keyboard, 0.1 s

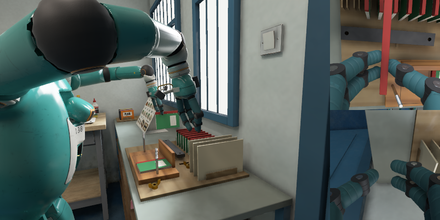R 79 127 527, 26 96 6, -30 2 95, 15, tips 0 -17 146, 12 15 147, -12 15 147. L -29 165 1026, 28 96 -1, 28 -10 -95, 3, tips 0 10 144, 12 -10 146, -12 -10 146. Base. Camera 392, -1 15 99, 100 4 0

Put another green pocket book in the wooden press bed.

L> a15 s24 k2 e1 l1 x3
